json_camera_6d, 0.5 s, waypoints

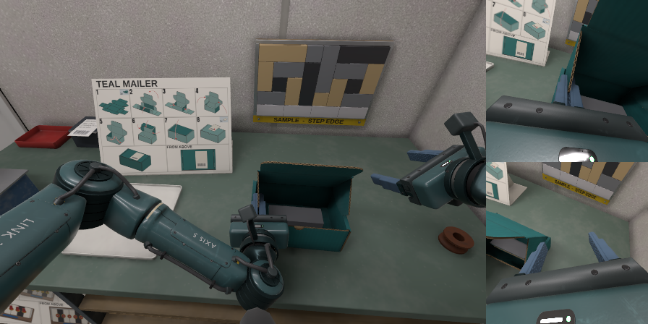R 305 11 460, -14 -11 98, 85 -52 6, 80. L 36 88 542, 5 -51 86, 100 0 -6, 2. Base. Camera 1384, 0 -78 -63
{"right": {"position": [0.305, 0.011, 0.460], "rotation": [-0.504, -0.847, -0.169, 0.852, -0.519, 0.062], "gripper": 0.080}, "left": {"position": [0.036, 0.088, 0.542], "rotation": [-0.033, -0.860, -0.509, 0.998, -0.003, -0.059], "gripper": 0.002}, "base": [0.000, 0.000, 0.000]}

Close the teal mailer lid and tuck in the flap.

{"right": {"position": [0.260, -0.043, 0.440], "rotation": [-0.907, -0.419, 0.047, 0.404, -0.832, 0.379], "gripper": 0.080}, "left": {"position": [0.036, 0.088, 0.543], "rotation": [-0.027, -0.861, -0.507, 0.999, -0.001, -0.052], "gripper": 0.000}, "base": [0.000, 0.000, 0.000]}
